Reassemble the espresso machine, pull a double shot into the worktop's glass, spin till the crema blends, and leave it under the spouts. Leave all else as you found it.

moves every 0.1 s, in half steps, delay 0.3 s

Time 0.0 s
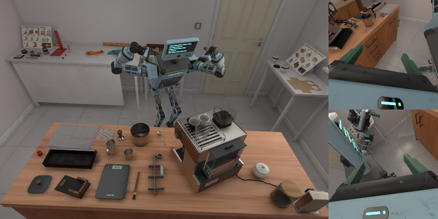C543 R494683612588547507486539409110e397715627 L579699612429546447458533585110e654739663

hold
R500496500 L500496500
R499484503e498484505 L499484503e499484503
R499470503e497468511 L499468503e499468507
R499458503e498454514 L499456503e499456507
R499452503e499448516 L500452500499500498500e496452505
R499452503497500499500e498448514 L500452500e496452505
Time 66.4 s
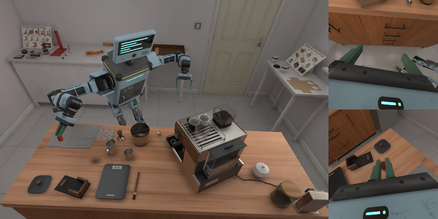C543 R349721425464562431412501547012e312715508 L550735574492576435402506519110e544710685

R602466493500482500500
R606472497497484499500
R606480502497484499500
R608486505498484501500
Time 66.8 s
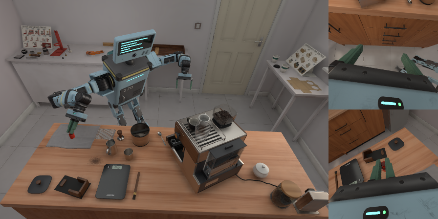C543 R371711423473562426406502535012e321709495 L550735574492576435402506519110e544710685

R608490510500484500500
R608496514499486498500
R606502518497486499500e566476462
R606508522497486499500e566478466
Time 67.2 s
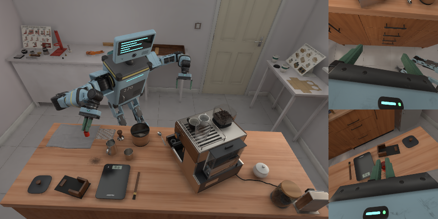C543 R394707423482561422403502524012e334703484 L550735574492576435402506519110e544710685

R605510525499488498500e572482470
R603514526500488500500e578488472
R600518530500488500500e578490476
R600522532499490498500e578488481
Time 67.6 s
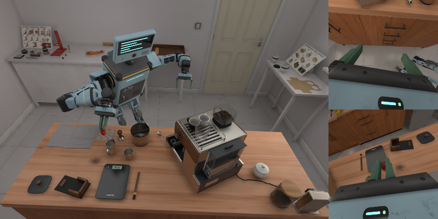C543 R418708427490560420401503514012e348699476 L550735574492576435402506519110e544710685

R599524535499490498500
R598526538500490500500
R596530539498490501500e584492493
R596530539497490499500e581476501
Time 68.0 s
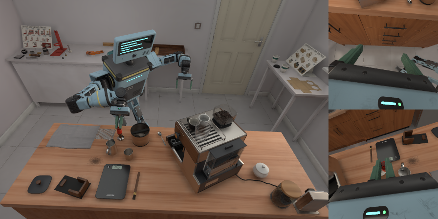C543 R440712434497559420400504506012e365696470 L550734574492576435402506519110e544710685

R595530541499490498500e580470506
R593532542500492500500e586480510
R592534543500492500500
R593536545499492498500
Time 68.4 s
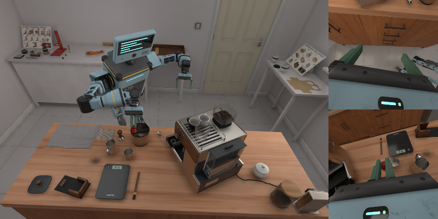C543 R461718442502558419400503499012e384693469 L550735574492576435402506519110e544710685

R590538544499492498500
R589536547500492500500
R587538548500492500500
R587540548499494498500e583516534
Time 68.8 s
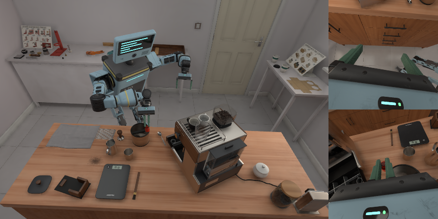C543 R481726451507558419400504494012e403692471 L550735574492576435402506519110e544710685

R587540548499494498500
R587538548500492500500
R581536544500492500500
R572532540499494498500
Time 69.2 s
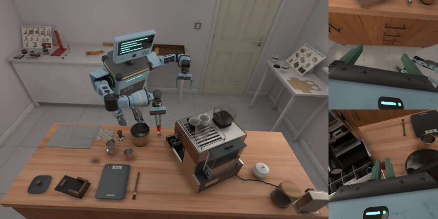C543 R501734461511558419401504489012e422696477 L550735574492576435402506519110e544710685

R553522529499496498500
R531514518
R513506507500498500500
R503502501
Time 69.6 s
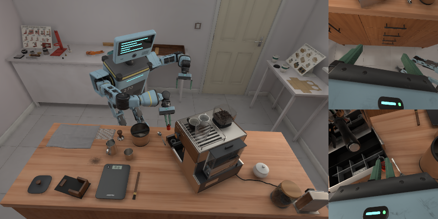C543 R518742470514558420401504485012e437702487 L551735574492576435402506519110e544710684

hold
R500500500
R500500500
R503502492
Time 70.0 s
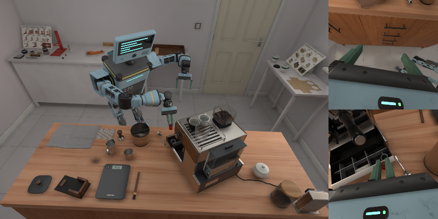C543 R520743472515558420401504484012e441703490 L550735574492576435402506519110e544710685

R505506479
R510510463
R514516448
R517520437500498500500
R517524437
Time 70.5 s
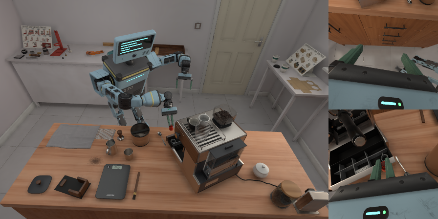C543 R521744470515558420401504484012e441703490 L550735574492576435402506519110e544710685

R513530455498498501500
R508536480
R504530494
R502522499
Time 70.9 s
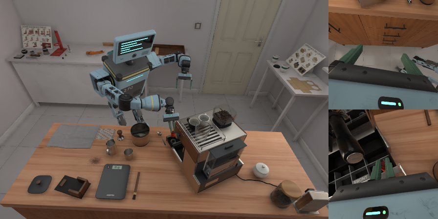C543 R524748457515558420401503484012e441707490 L550735574492576435402506519110e544710685

R500512500
hold
hold
hold
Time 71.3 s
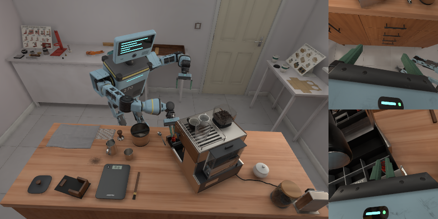C543 R525754454516557420402503483012e442710490 L550735574492576435402506519110e544710685

R498502501
R497506499501502502500
R496508497
R499508498
R500510500
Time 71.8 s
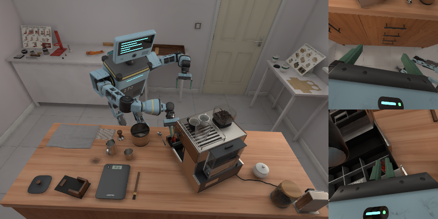C543 R525755454516557420401503483012e442711490 L550735574492576435402506519110e544710685

R500512500
R500510500
R502510499
R502510499
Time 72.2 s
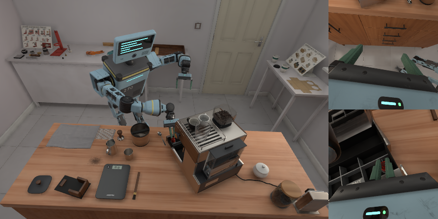C543 R525757454515558420401502484012e442712491 L550735574492576435402506519110e544710685

R500510500
R500510500
R500510500
R500500500
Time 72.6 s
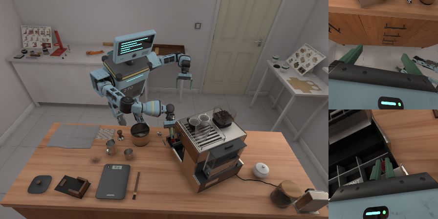C543 R525760454515558420401502484012e442713491 L550735574492576435402506519110e544710685

hold
hold
hold
hold
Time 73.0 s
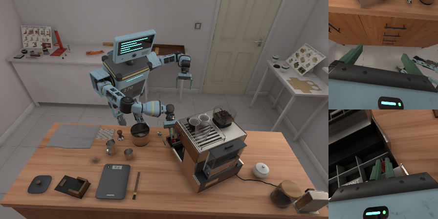C543 R525760454515558420401502484012e442714491 L550735574492576435402506519110e544710685

hold
R499500498500500500510
R499500498500500500508
R500500500
hold
R501496502
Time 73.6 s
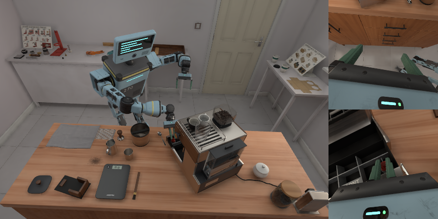C543 R525760453515558420401502484021e442713491 L550735574492576435402506519110e544710685

R499488507
R497472515
R494454523
R490438532500498500508
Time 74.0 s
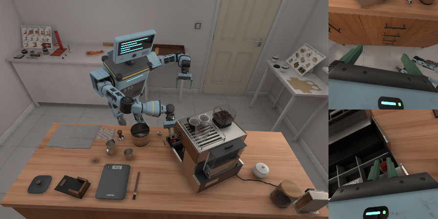C543 R525759454515558420401502484020e442713491 L550735574492576435402506519110e544710685

R480430540500492500500
R473426543501486502518
R470424547501482502500
R468424548503482501510
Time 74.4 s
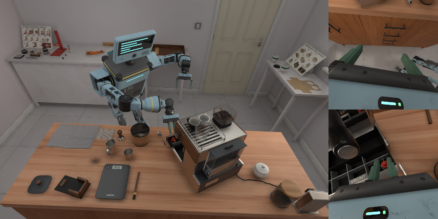C543 R523748460516558420402502482028e441708489 L550735574492576435402506519110e544710685

R466424549504482503500
R468426548502480504508
R473432543501482502500e468456490
R477446534501486502503e475460495
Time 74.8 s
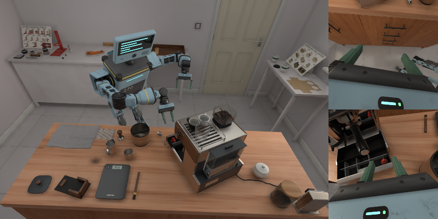C543 R516731470526559423405502469049e433698484 L550735574492576435402506519110e544710685

R485464523501492502500e486476498
R491480513500496500500
hold
hold
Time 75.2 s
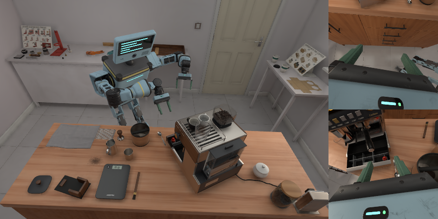C543 R511718479535559427409501458060e426689481 L550735574492576435402506519110e544711685

hold
R500500500
B500500498
B499498492
B498495481
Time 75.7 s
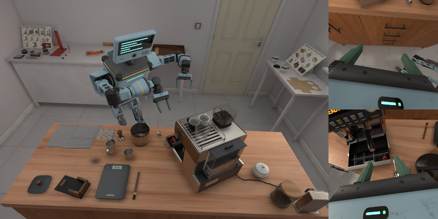C543 R510716480536559428410501457060e425688481 L550735574492576435402506519110e544710685

B496492469
B494489458
B493487448
B493485440
